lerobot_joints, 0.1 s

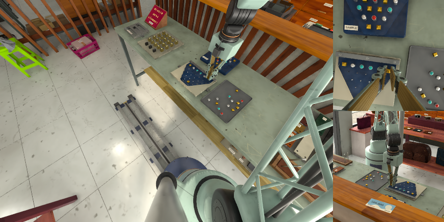R joints -25 30 116 0 34 45, 637 280 915, 0 0 -100, -34 -94 0, 13. Torso joints 48. Camera 34 243 1457, 38 24 -89, 52 -85 0
{"j1.pos": -24.7, "j2.pos": 30.0, "j3.pos": 115.6, "j4.pos": 0.1, "j5.pos": 34.0, "j6.pos": 44.6, "grip.pos": 7, "t1.pos": 47.9}

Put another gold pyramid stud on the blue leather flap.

{"j1.pos": -24.7, "j2.pos": 30.4, "j3.pos": 115.6, "j4.pos": 0.0, "j5.pos": 33.8, "j6.pos": 44.6, "grip.pos": 0, "t1.pos": 47.9}
